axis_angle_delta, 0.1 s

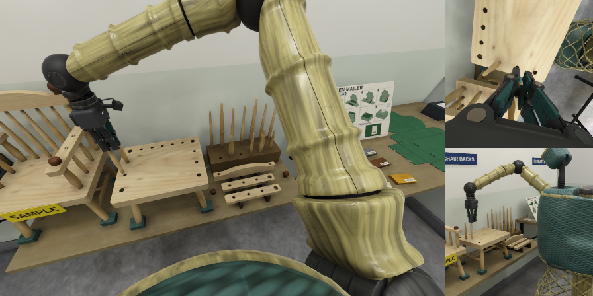R 669 140 400, 0 0 -100, -99 17 0, 9. Base. Head -24 43. Camera 126 -34 779, 67 -29 -68, -40 -92 0

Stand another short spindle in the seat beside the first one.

position: 0.1 -0.1 -0.4; gripper: 0.0
base: 0.0 0.0 0.0
head: 0.1 0.0
